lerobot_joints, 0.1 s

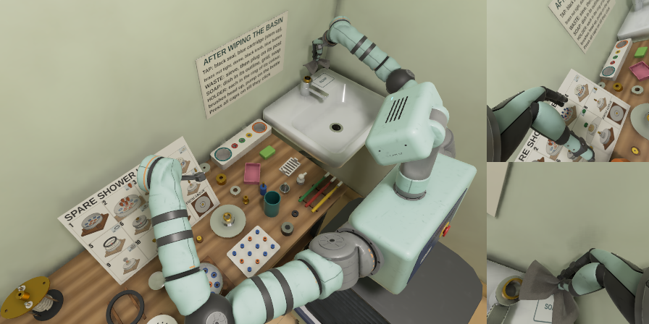R joints 78 65 -32 63 83 -96 59, 685 -454 221, 1 -1 -100, 92 -38 1, 0, tips 13 33 104, 20 40 105, 5 42 105. L joints 73 99 -33 99 130 -89 32, 520 381 314, 0 0 -100, -94 34 0, 81, tips 13 10 103, 18 -89 104, 3 -90 105. Torso joints 167. Base. Camera 67 517 968, 46 -39 -80, -68 -73 -4
{"right_j1.pos": 77.9, "right_j2.pos": 65.2, "right_j3.pos": -32.4, "right_j4.pos": 62.7, "right_j5.pos": 82.7, "right_j6.pos": -95.6, "right_j7.pos": 58.8, "right_grip.pos": 0, "right_thumb_x.pos": 12.7, "right_thumb_y.pos": 32.7, "right_thumb_z.pos": 104.2, "right_index_x.pos": 20.1, "right_index_y.pos": 40.2, "right_index_z.pos": 105.0, "right_middle_x.pos": 5.2, "right_middle_y.pos": 42.4, "right_middle_z.pos": 105.3, "left_j1.pos": 72.8, "left_j2.pos": 98.7, "left_j3.pos": -32.6, "left_j4.pos": 98.7, "left_j5.pos": 129.5, "left_j6.pos": -89.5, "left_j7.pos": 32.2, "left_grip.pos": 100, "left_thumb_x.pos": 12.7, "left_thumb_y.pos": 10.3, "left_thumb_z.pos": 103.3, "left_index_x.pos": 17.8, "left_index_y.pos": -89.0, "left_index_z.pos": 104.3, "left_middle_x.pos": 3.4, "left_middle_y.pos": -89.5, "left_middle_z.pos": 105.2, "t1.pos": 167.4, "forward.pos": 0.0, "left.pos": 0.0, "turn_left.pos": 0.0}

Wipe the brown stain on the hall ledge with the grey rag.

{"right_j1.pos": 79.2, "right_j2.pos": 63.6, "right_j3.pos": -34.0, "right_j4.pos": 70.1, "right_j5.pos": 85.6, "right_j6.pos": -100.4, "right_j7.pos": 65.3, "right_grip.pos": 0, "right_thumb_x.pos": 22.6, "right_thumb_y.pos": 81.6, "right_thumb_z.pos": 62.4, "right_index_x.pos": 9.9, "right_index_y.pos": 14.5, "right_index_z.pos": 87.3, "right_middle_x.pos": 1.9, "right_middle_y.pos": 16.8, "right_middle_z.pos": 84.7, "left_j1.pos": 72.8, "left_j2.pos": 98.7, "left_j3.pos": -32.6, "left_j4.pos": 98.7, "left_j5.pos": 129.5, "left_j6.pos": -89.4, "left_j7.pos": 32.2, "left_grip.pos": 100, "left_thumb_x.pos": 12.7, "left_thumb_y.pos": 10.3, "left_thumb_z.pos": 103.3, "left_index_x.pos": 17.8, "left_index_y.pos": -89.0, "left_index_z.pos": 104.3, "left_middle_x.pos": 3.4, "left_middle_y.pos": -89.5, "left_middle_z.pos": 105.2, "t1.pos": 167.4, "forward.pos": 0.0, "left.pos": 0.0, "turn_left.pos": 0.0}
